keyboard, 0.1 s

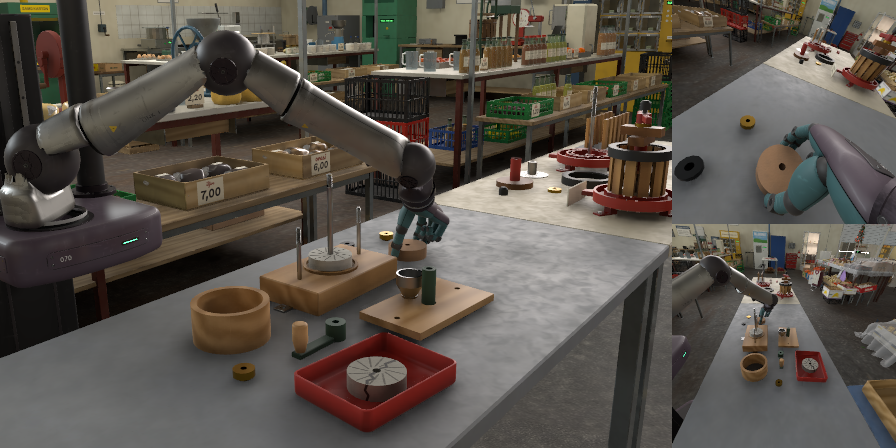R 137 427 1293, -25 95 21, 63 0 77, 68, tips 15 5 124, 24 88 125, 6 88 125, -10 40 63, -21 39 57. Base. Camera 446, 0 28 96, 100 1 0

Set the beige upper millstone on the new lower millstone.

> r8 x15 little 0 1 -1
